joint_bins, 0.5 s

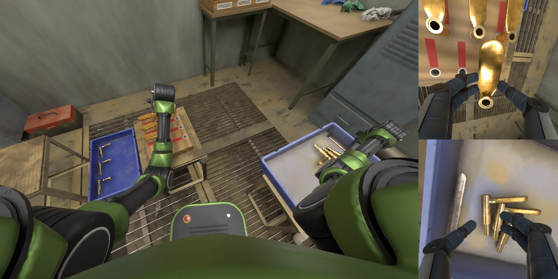R joints 62 44 56 9 -62 161, 418 -829 581, -7 -1 -100, -71 71 4, 40, tips 0 -29 145, 12 28 147, -12 28 146. L joints -9 27 103 -25 -79 -157, 687 187 711, 26 10 -96, 90 34 28, 28, tips 0 23 145, 12 -23 146, -12 -22 146. Torso joints 292. Base. Head -4 58. Camera 103 -7 1283, 53 -4 -85, -7 -100 0

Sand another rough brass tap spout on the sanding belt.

128 129 118 128 137 127 81 128 128 128 128 128 128 128 128 128 128 127 127 128 130 129 27 128 128 128 128 128 128 128 128 128 128 128 128 128 128 128
